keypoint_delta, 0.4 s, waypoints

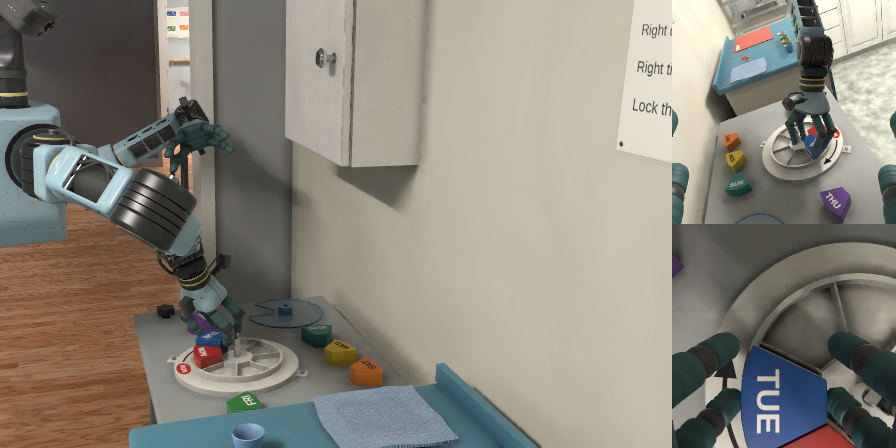R -213 579 1355, 24 89 39, 85 0 -52, 47, tips 19 -32 131, 19 32 131, -19 32 131, -19 -33 131. L -298 280 1655, 24 22 -94, -93 32 -17, 112, tips 19 66 131, 19 -66 131, -19 -66 131, -19 66 131. Base. Camera 1490, 1 26 97, 100 -3 0

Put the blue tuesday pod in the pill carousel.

R499509500496500503504500498t500500500i500500500m500496499r500504499 L500500500 B500500500
